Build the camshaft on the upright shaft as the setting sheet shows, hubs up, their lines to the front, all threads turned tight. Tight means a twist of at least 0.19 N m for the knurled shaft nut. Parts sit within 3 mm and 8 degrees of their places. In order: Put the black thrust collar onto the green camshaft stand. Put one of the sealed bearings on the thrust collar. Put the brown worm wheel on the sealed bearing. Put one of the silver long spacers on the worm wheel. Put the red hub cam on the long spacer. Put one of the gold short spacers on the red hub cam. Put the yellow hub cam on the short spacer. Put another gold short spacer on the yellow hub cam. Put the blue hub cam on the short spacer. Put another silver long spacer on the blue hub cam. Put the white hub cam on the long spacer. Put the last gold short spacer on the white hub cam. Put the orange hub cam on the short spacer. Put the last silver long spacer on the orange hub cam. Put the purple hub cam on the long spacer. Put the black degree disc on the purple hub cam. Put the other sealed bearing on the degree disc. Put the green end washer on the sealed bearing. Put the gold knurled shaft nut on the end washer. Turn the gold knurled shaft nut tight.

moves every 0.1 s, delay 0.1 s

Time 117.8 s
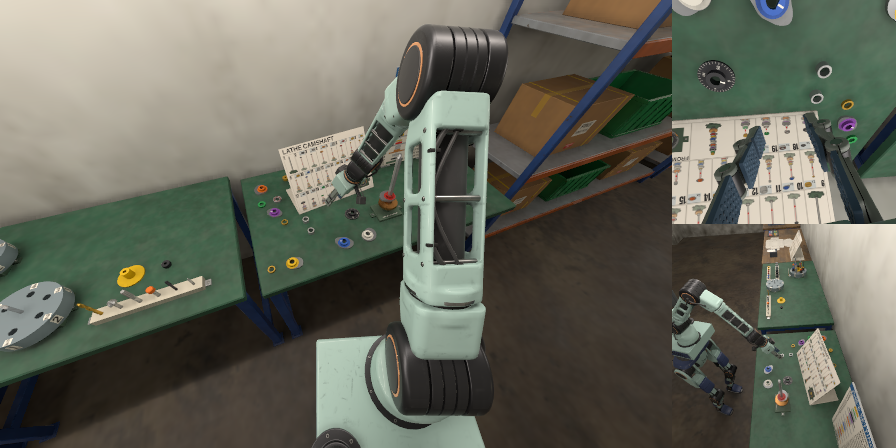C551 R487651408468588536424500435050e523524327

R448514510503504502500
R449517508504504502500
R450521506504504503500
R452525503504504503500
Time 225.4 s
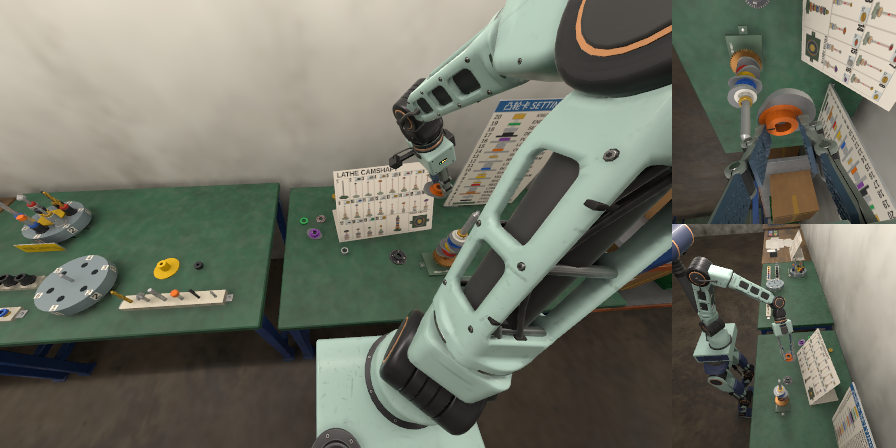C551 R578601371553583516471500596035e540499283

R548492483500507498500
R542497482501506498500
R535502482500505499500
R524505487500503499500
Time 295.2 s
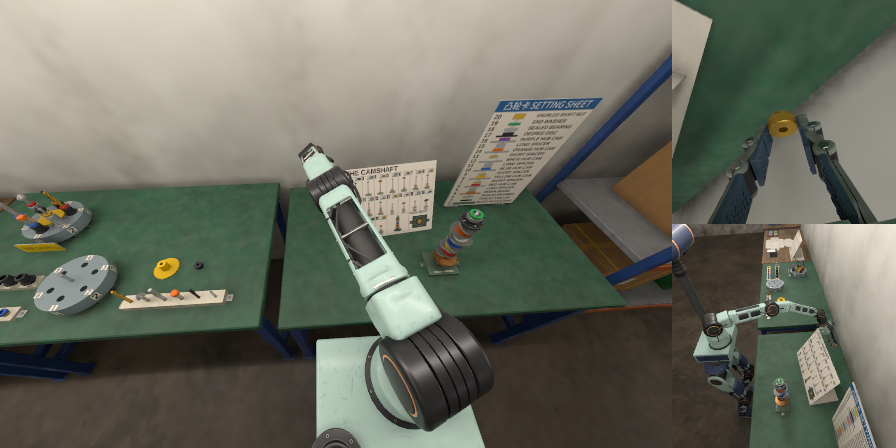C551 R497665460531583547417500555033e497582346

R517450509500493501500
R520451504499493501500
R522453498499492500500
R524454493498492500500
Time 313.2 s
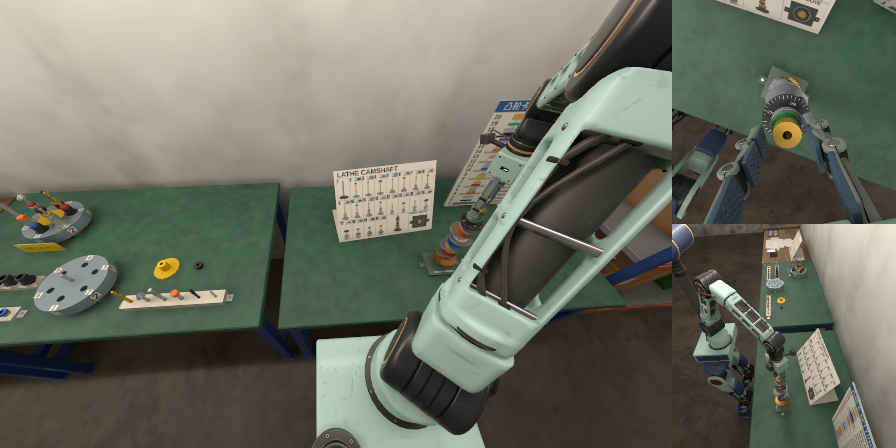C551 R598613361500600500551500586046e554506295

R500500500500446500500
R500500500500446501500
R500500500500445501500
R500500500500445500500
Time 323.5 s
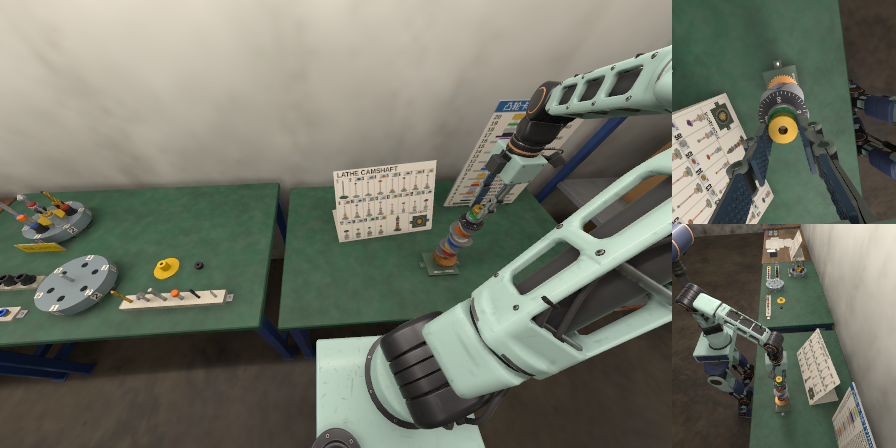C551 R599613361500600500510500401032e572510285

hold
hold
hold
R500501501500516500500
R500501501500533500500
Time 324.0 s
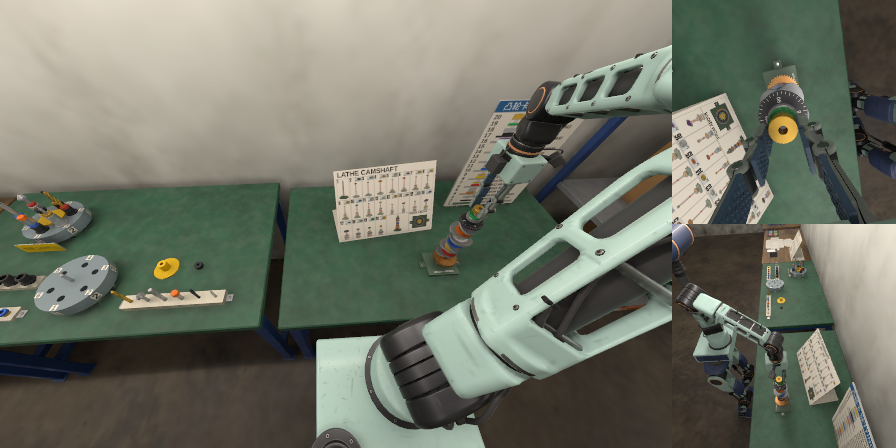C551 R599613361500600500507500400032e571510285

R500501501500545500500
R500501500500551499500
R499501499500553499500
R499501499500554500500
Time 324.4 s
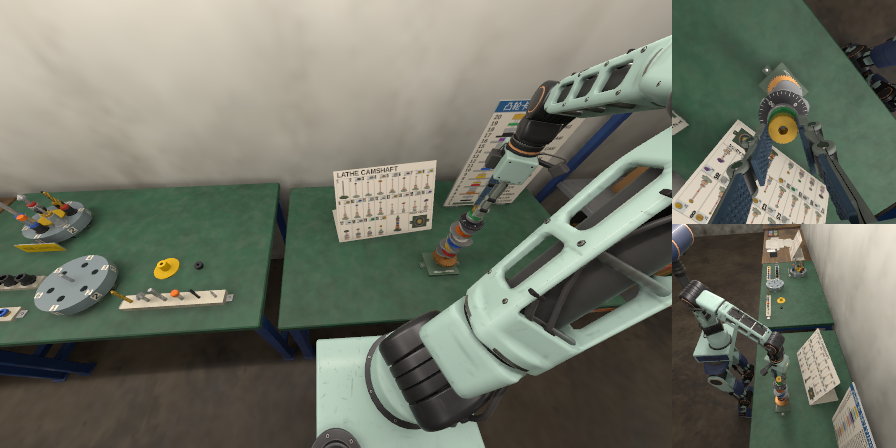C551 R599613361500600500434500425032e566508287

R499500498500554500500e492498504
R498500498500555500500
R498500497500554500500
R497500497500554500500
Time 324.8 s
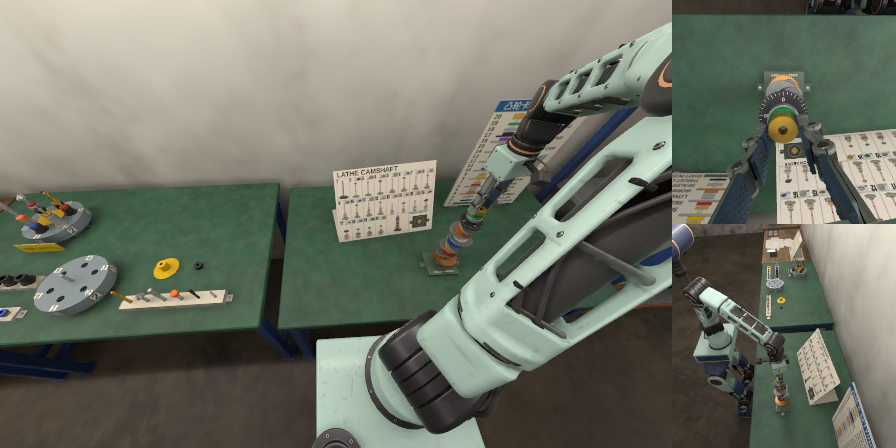C551 R599613361500600501401500487032e562507289

R496500497499554500500
R496500497499554500500
R495500497499554501500
R494500497499554501500
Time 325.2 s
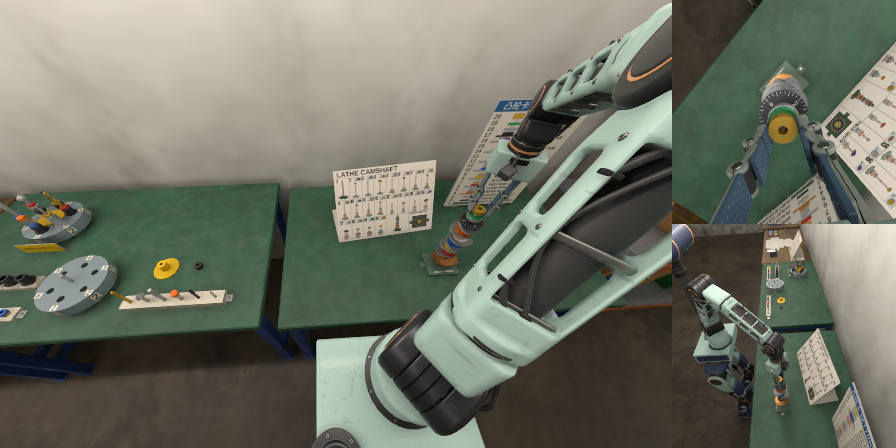C551 R600613361501600501422500563032e558506292

R494500498499553501500e495499504
R493500498500554501500e496500503
R493500499500554501500
R493500499500554501500
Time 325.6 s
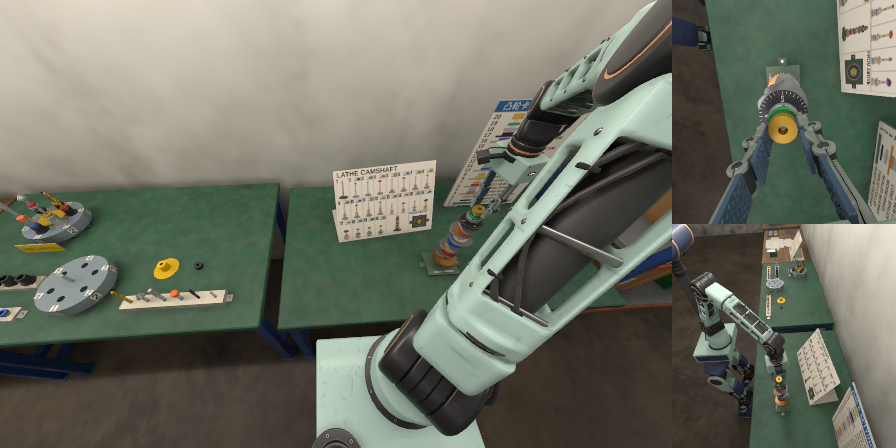C551 R600613361501600500502500600032e556506294

R493500500501554501500
R493500501501554501500
R493500501501554501500
R493500502501553501500
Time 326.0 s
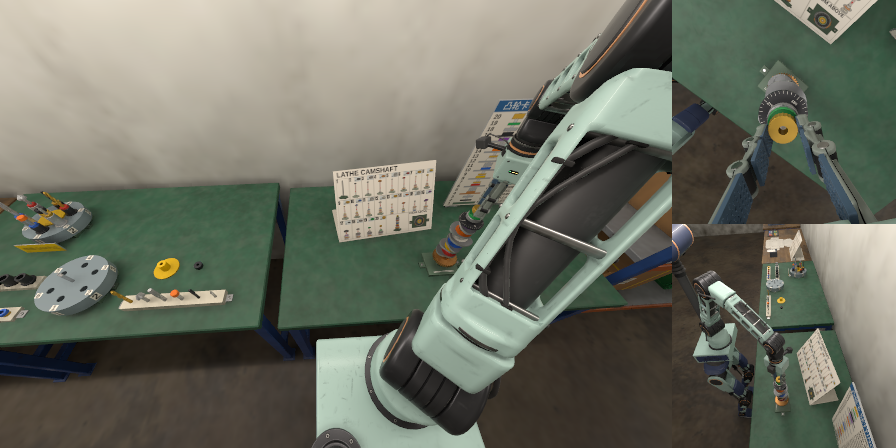C551 R600613360501600499567500574032e552506297

R494500502501553500500
R494500503501553500500
R495500503501546500500e495499502
R495500503501538500500e497499501
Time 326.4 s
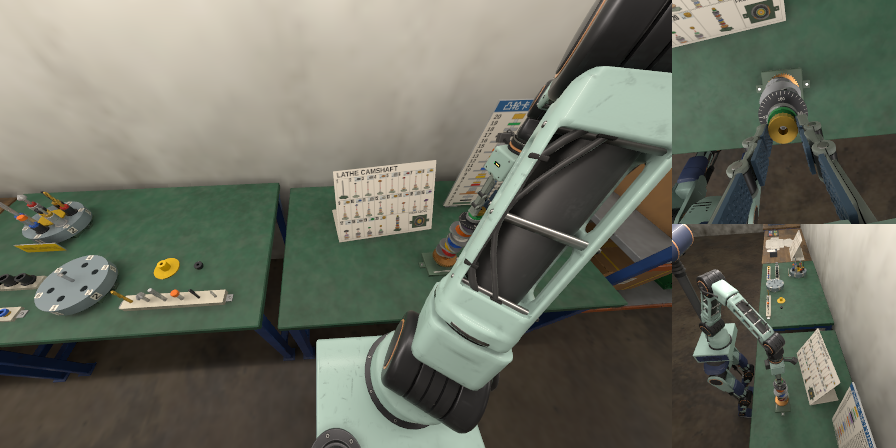C551 R599613360500600499600500504032e550506299

R496500503501527500500
R496500503501517500514
R497500503501508500500
R497500503
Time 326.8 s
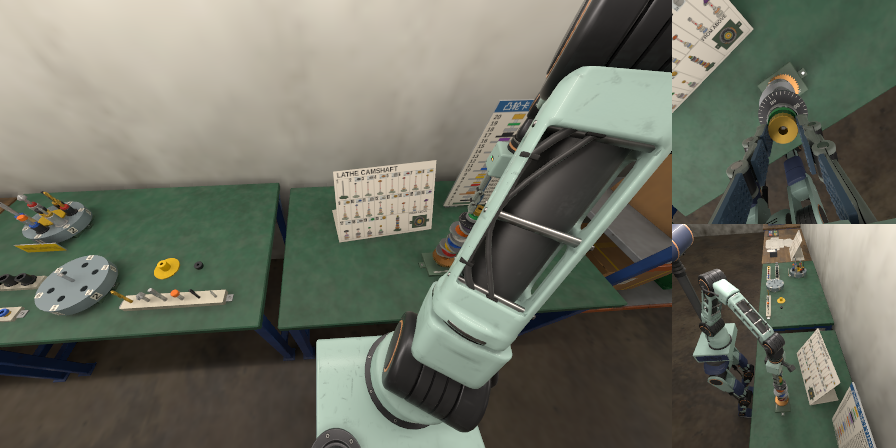C551 R599613361499600500595500468036e549506299

hold
hold
hold
hold
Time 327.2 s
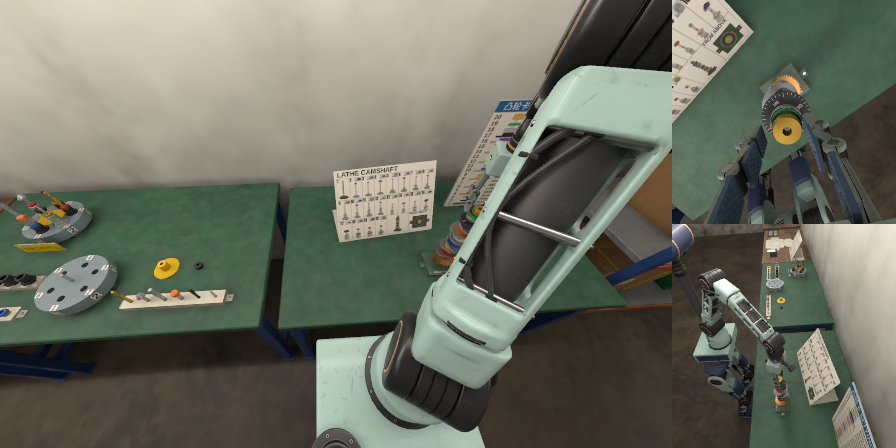C551 R599613361500600500595500468046e549506299

hold
R500501500500497500500
R500501500500484500500
R500500500500469500500
R500499500500457500500
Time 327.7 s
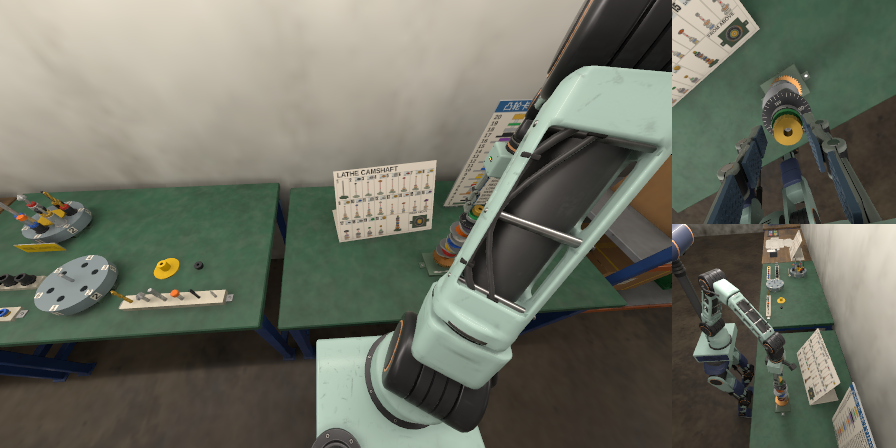C551 R599614361500600500600500491046e550506298

R500500500500449500500
R500500500500447500500
R500500500500447500500
R500500500500446500500
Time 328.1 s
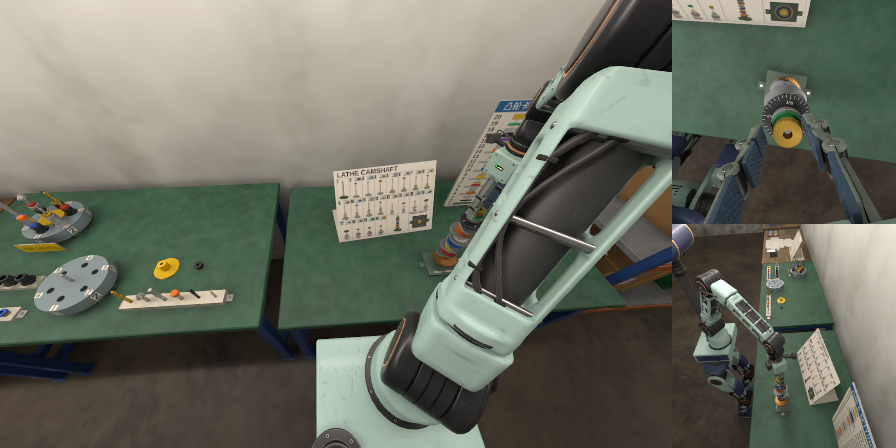C551 R598614361500600500570500571046e552506296

R501500500499446500500e509501494
R500500500499446500500
R500500500500446501500
R500500500500446501500
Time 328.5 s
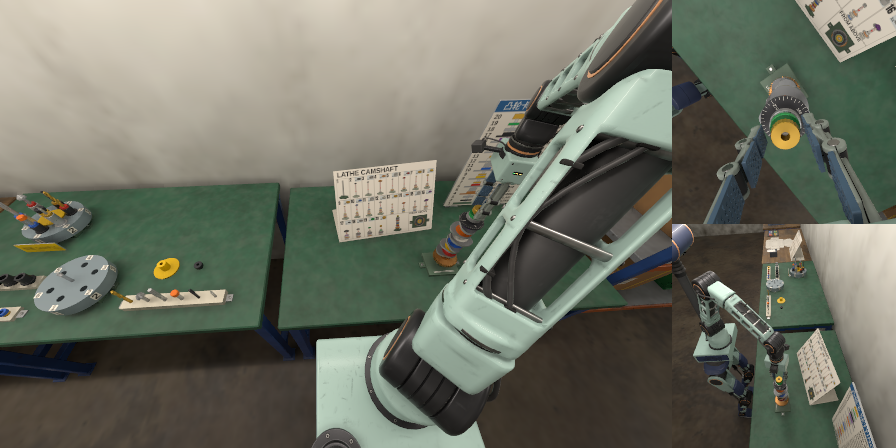C551 R598613361500600500496500600046e556506294

R500500500500446500500
R500500500500447500500
R500500500500446500500
R500500500500446500500
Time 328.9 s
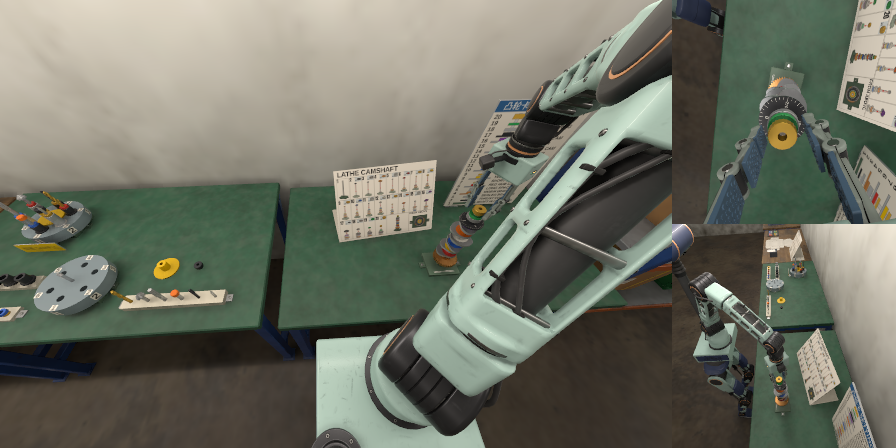C551 R599613361500600500432500574046e558506292

R500500500499446500500e511501494
R500500500499446500500
R501500500500447501500
R500500500500446501500
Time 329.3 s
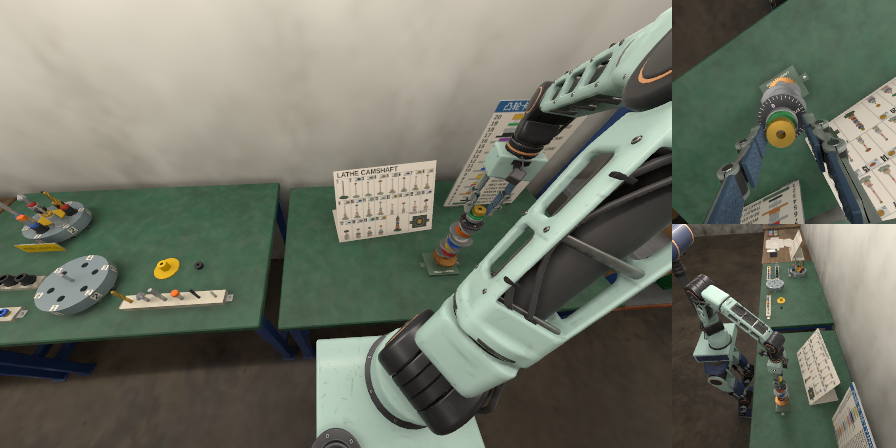C551 R598614361500600500400500502046e563507290

R500500500500446500500
R500500500500447500500
R500500500500448500500
R500500500500454500500
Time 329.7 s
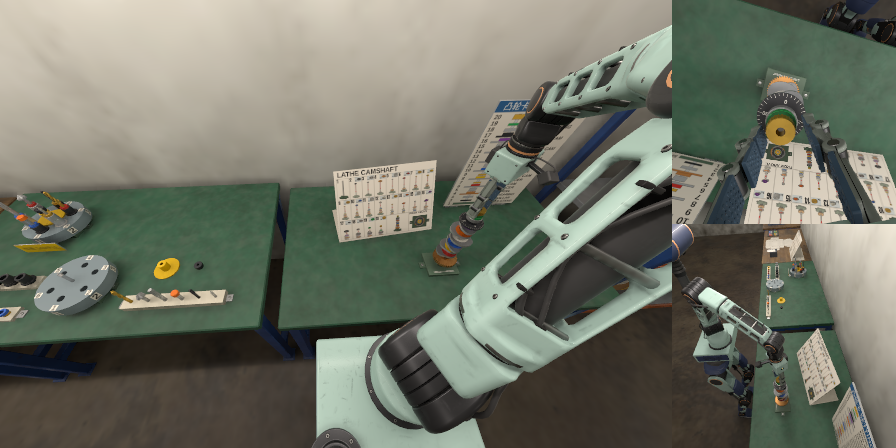C551 R599614361500600500430500429046e566508288

R500500500500462500500e510503494
R500500500500473500500
R500500500500483500500
R499500500500492500500
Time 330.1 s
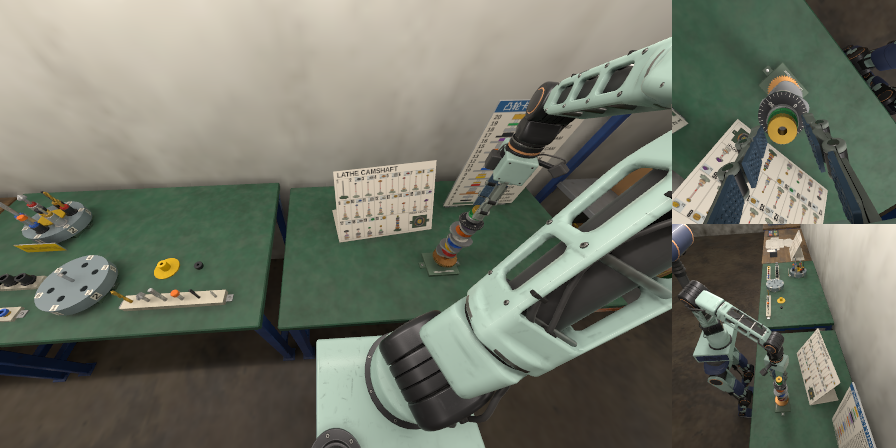C551 R598614361500600500468500405046e569509286

hold
hold
R501500500500500500460
R500501500500500500460
R500501500500500500460
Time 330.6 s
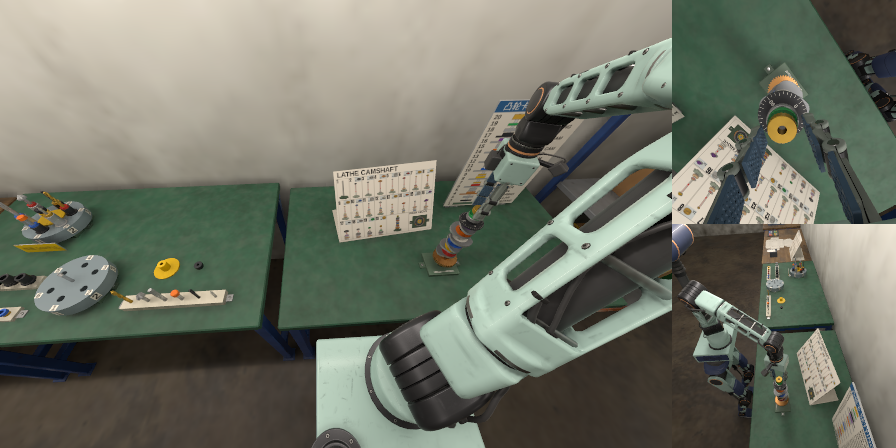C551 R599614361500600500468500405035e569509286

R500500500500500500465
hold
hold
hold
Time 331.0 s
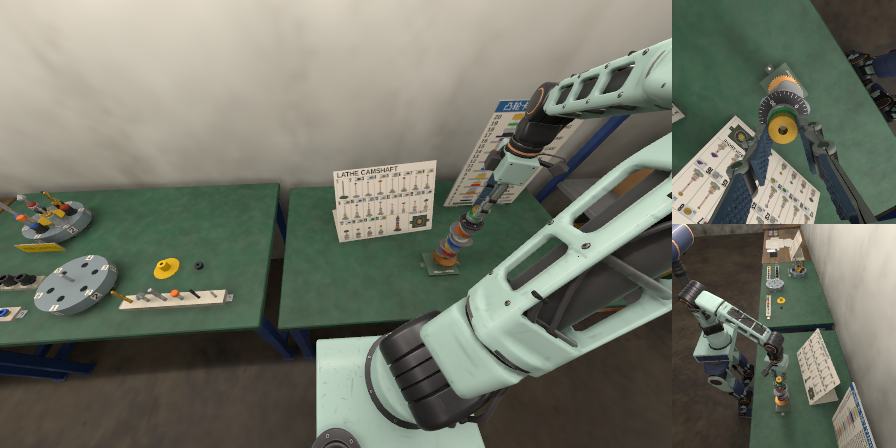C551 R599614361500600500468500405032e569509286

hold
R500500499500517500500
R500500499500534500500
R499500499500545500500
R499500499500552500500
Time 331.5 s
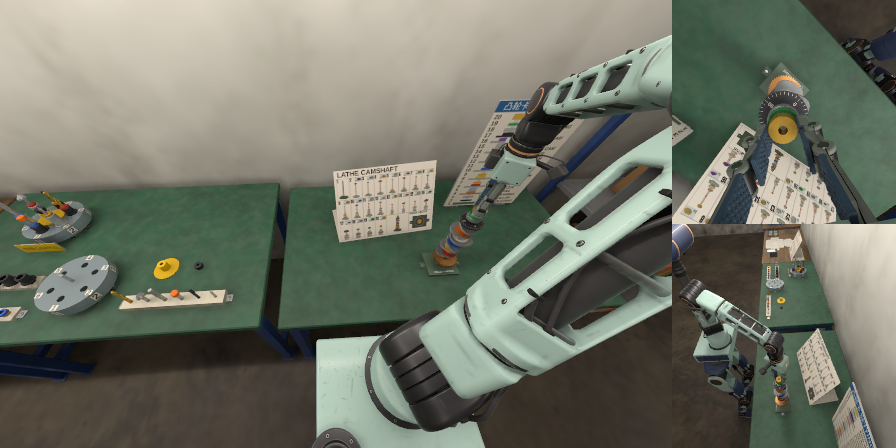C551 R599614361500600500432500426032e566508287

R499500498500555500500
R498500498500556500500
R498500497499556500500
R497500497499556501500e493499504
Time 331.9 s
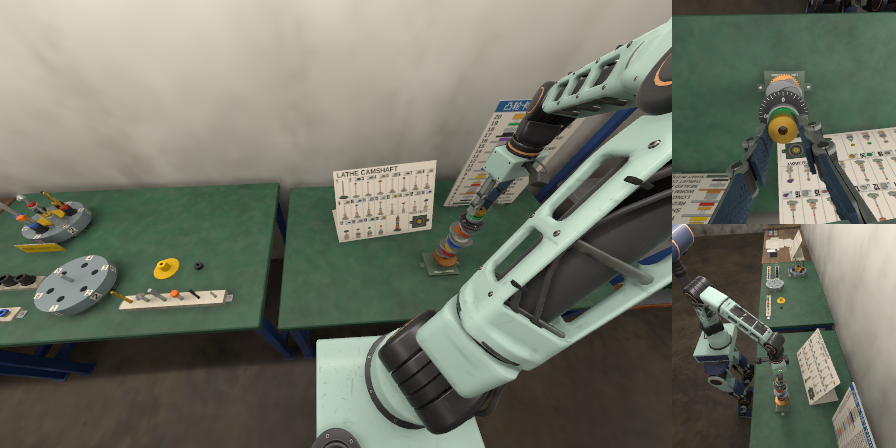C551 R599614361500600501401500489032e562507290

R496500497499556501500
R495500497499556501500
R495500497500555501500
R494500497500555501500
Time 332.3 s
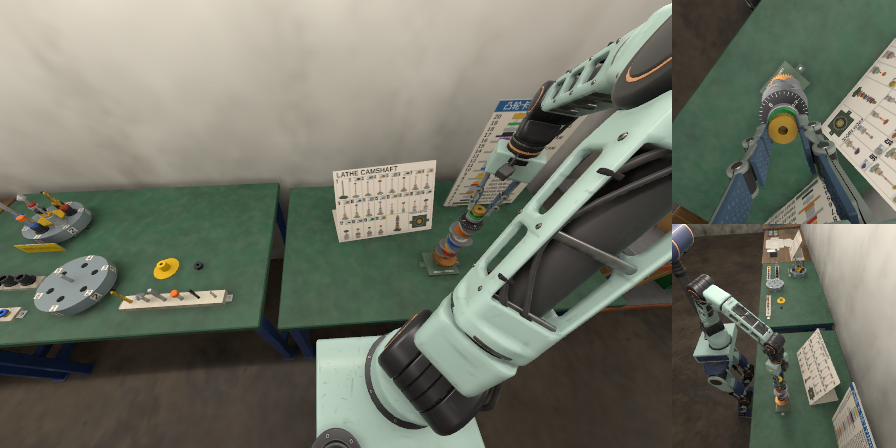C551 R600614361501600501431500573032e558506292

R494500498500556501500
R493500498500555501500
R493500499500556501500e495500504
R493500500500555502500
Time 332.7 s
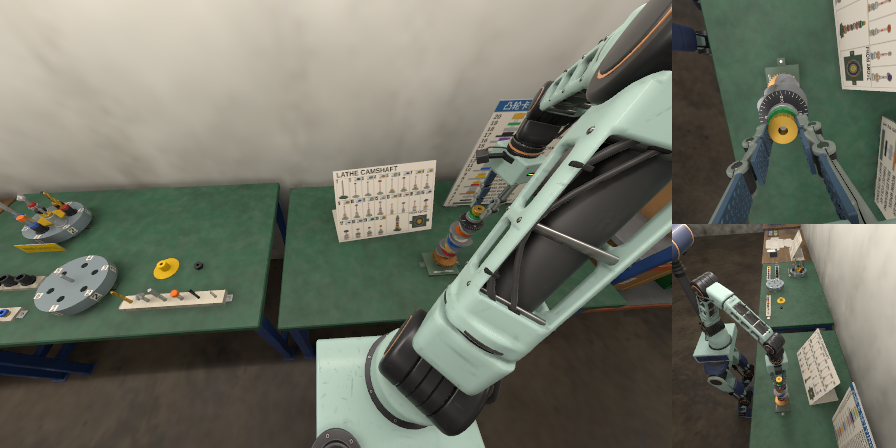C551 R600614361502600500497500600032e555506294

R493500500501555502500
R493500501501556501500
R493500501501555501500
R493500502501555500500
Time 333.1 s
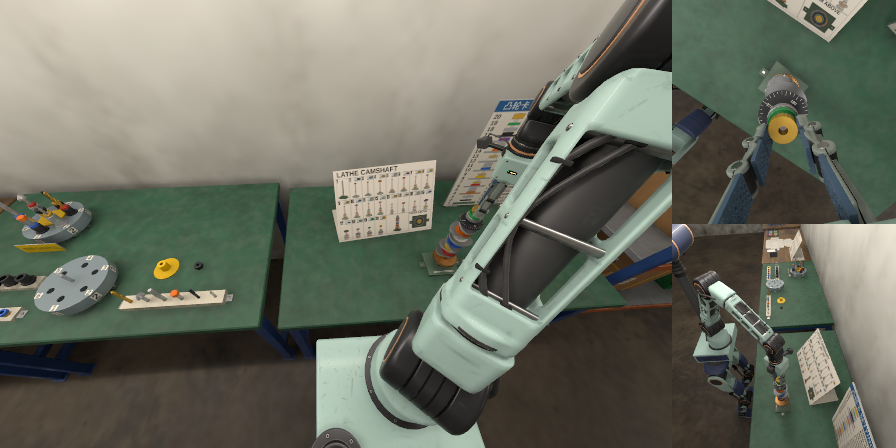C551 R600614360500600500571500570032e552506297

R494500503501555500500
R494500503501554500500
R495500503501548500500e495500503
R496499503501540500500e496500502
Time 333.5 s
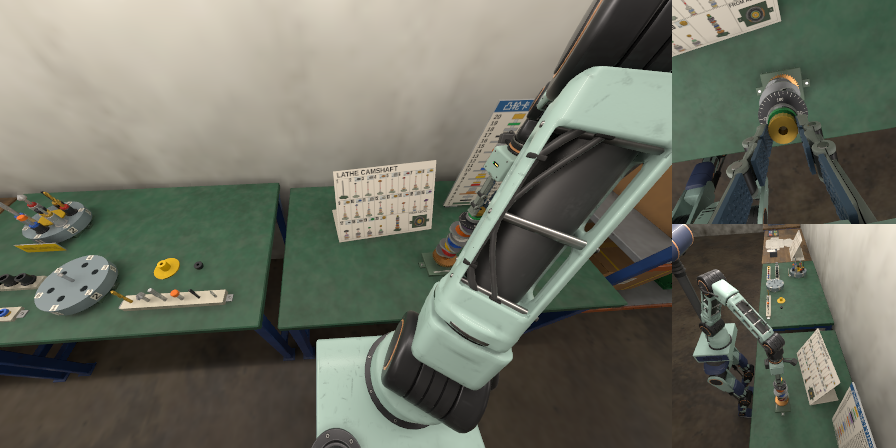C551 R599614360500600500599500489032e550506299

R496499503501528500500e497500502
R497499503500517500514e497500501
R497500503500509500500
hold
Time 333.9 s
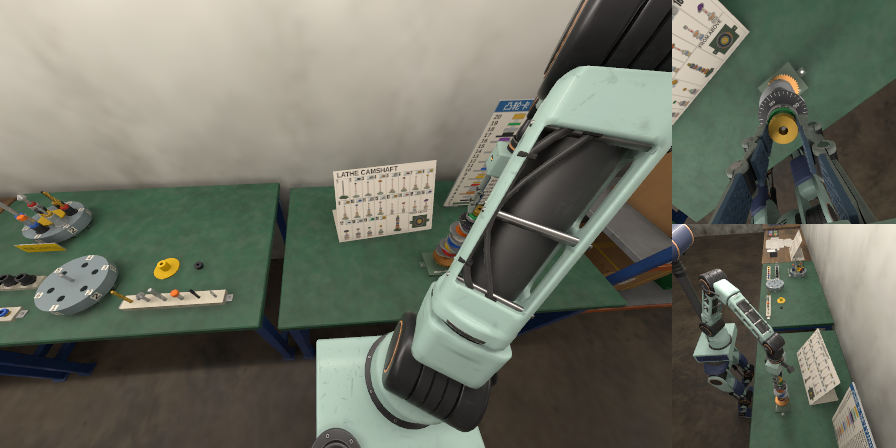C551 R599614361499600499592500461045e549507300

hold
hold
hold
hold
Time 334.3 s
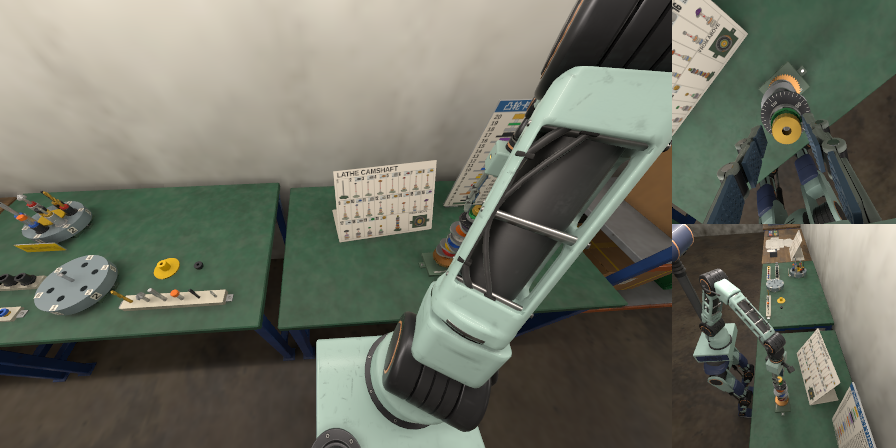C551 R599614361500600500592500460046e549507300

hold
R500500500500498500500
R500500500500484500500
R500500500500468500500
R500500500500455500500
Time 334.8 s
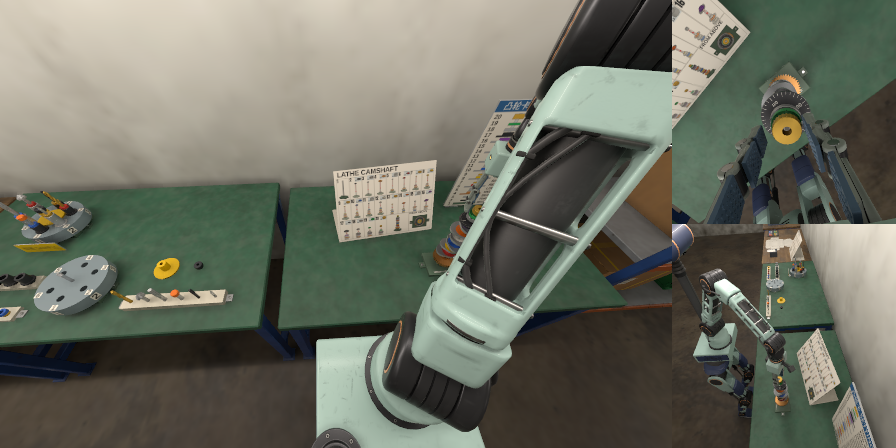C551 R599614361500600500597500476046e550506299

R500500500500448500500
R500500500500445501500
R500500500500445501500
R500500500500445500500
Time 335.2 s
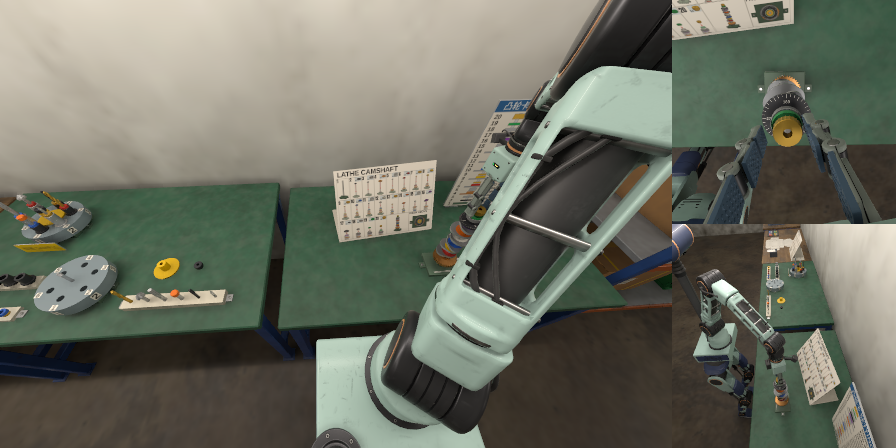C551 R599614361500600500580500559046e552506297

R500500500500446500500e509499493
R500500500500445500500
R501500500500444501500
R499500500500445501500
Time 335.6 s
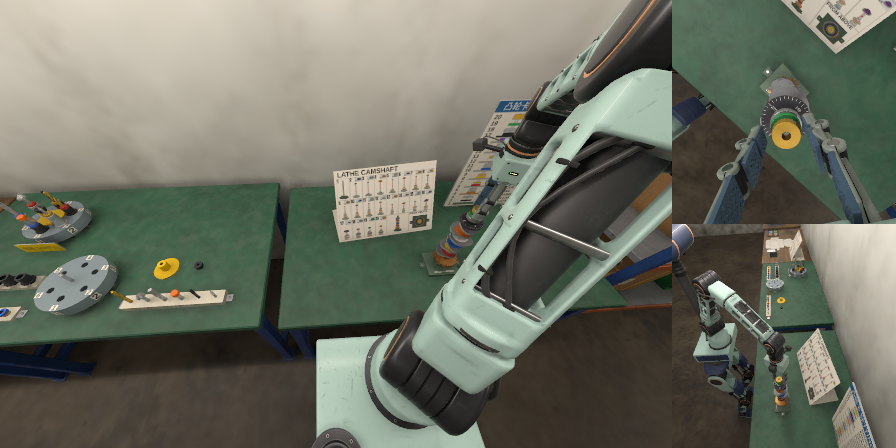C551 R599614361500600500511500599046e556506294

R500500500500445500500
R500500500500445500500
R500500500499446500500
R500500500499445500500
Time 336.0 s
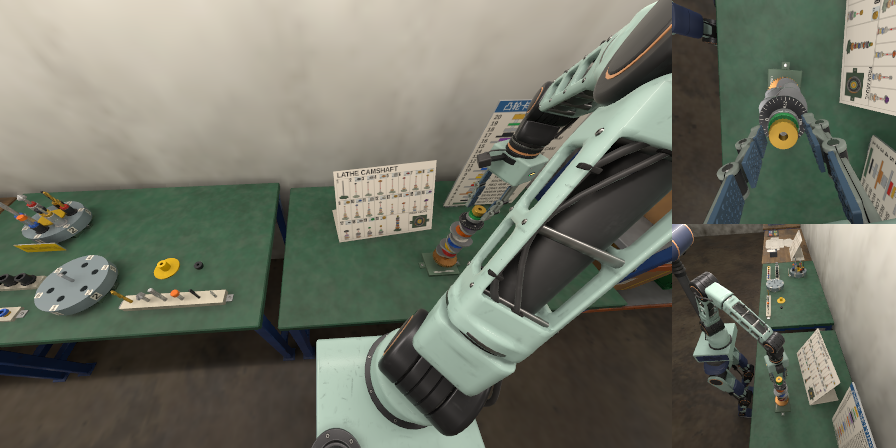C551 R599614361500600500443500582046e558506293

R500500500500444500500e511502493
R500500500500444501500
R500500500500445501500
R500500501500446500500
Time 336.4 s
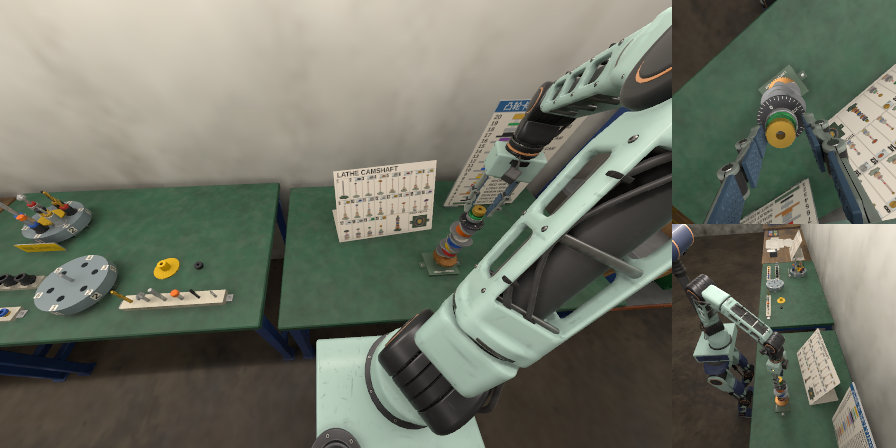C551 R599614361500600500401500512046e563507290

R500500500500445500500
R500500500500445500500
R500500500500446500500
R500500500500446500500e512503493
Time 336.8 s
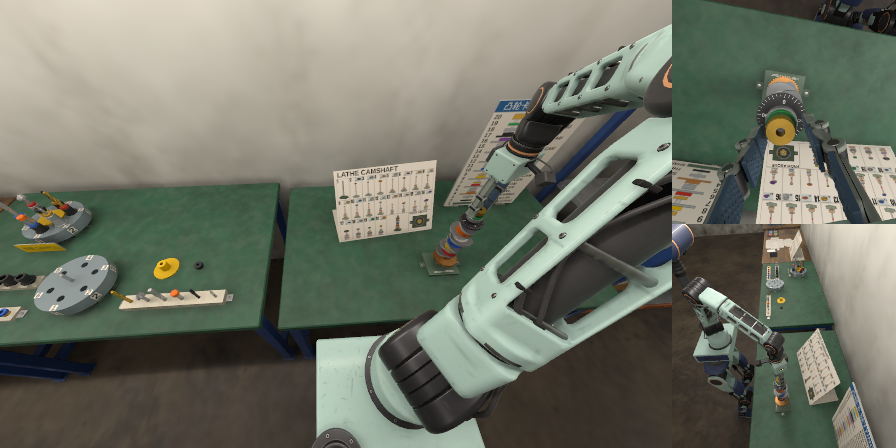C551 R599614361500600500424500435046e566508288

R500500500500446500500
R501500500500452500500
R500500500500461500500
R500500500500473500500
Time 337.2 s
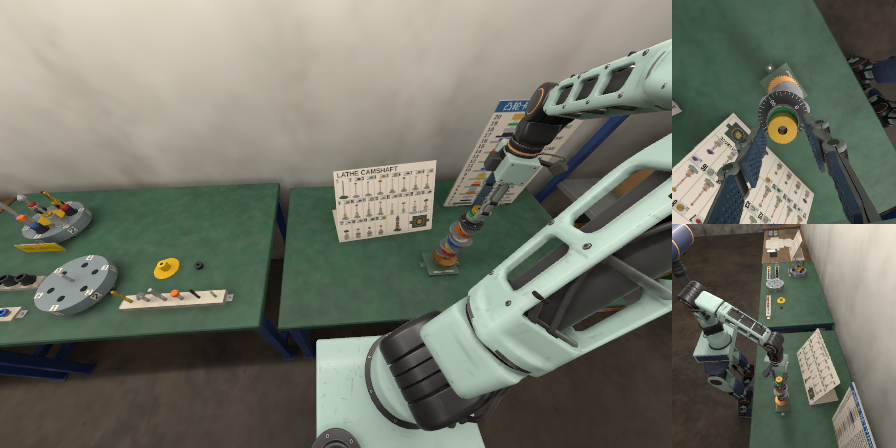C551 R599614361500600500488500401046e571509285

R500500500500482500500
R500501500500491500500
hold
hold
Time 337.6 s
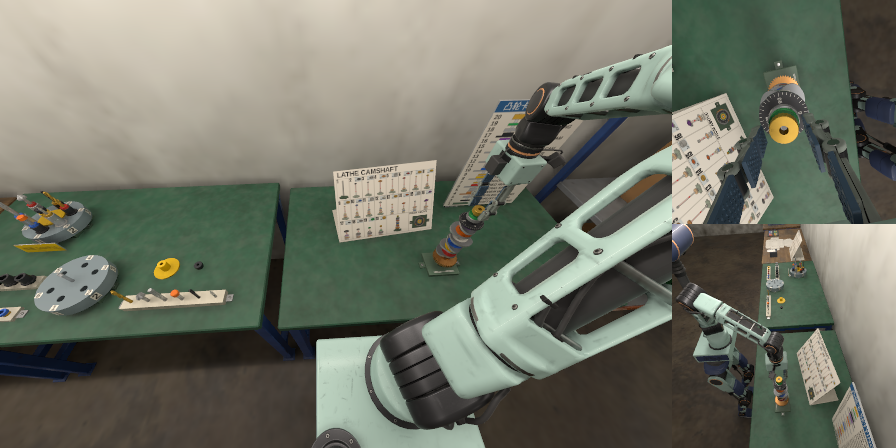C551 R599614361500600500511500401046e572510284

R500500500500500500460
R500500500500500500460
R500500500500501500460
R500500500500501500464
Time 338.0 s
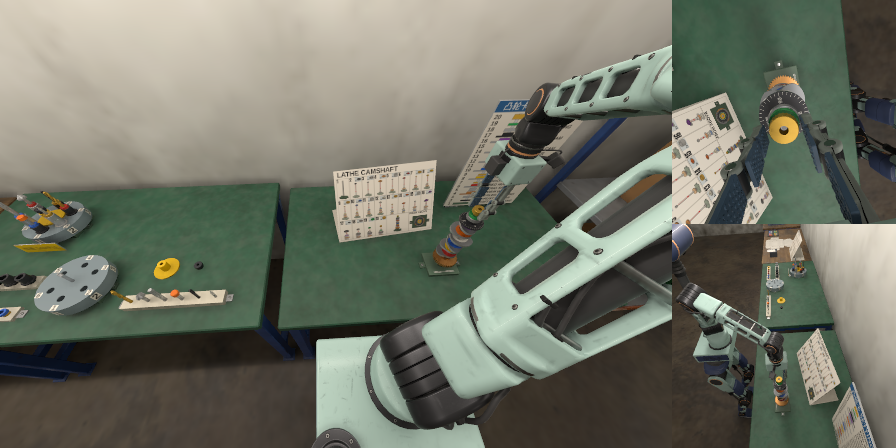C551 R599614361500600500511500401033e572510285

R500500501500500500500
hold
hold
hold
R500500501500515500500
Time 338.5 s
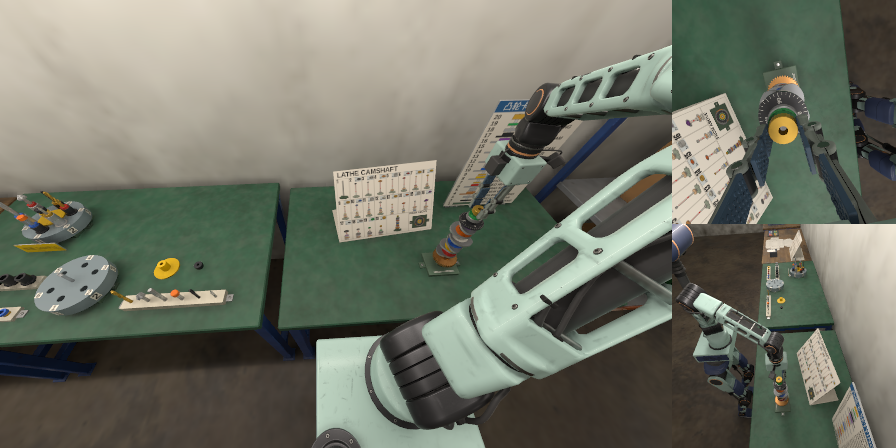C551 R599614361500600500511500401032e572510285

R500500501500531500500
R499500501500542500500
R499500500500548500500
R499500500500550500500e492497504
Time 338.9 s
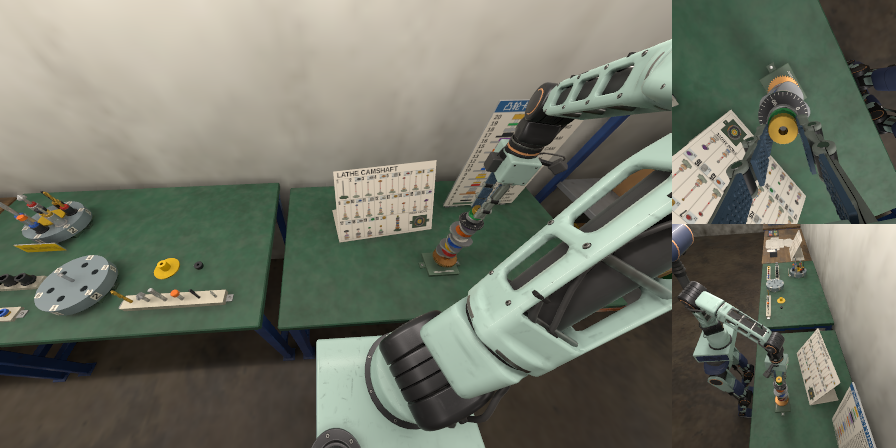C551 R599614361500600500455500411032e568509287

R499500499500550500500
R499500498500550500500
R498500498500551500500
R498500498500550500500
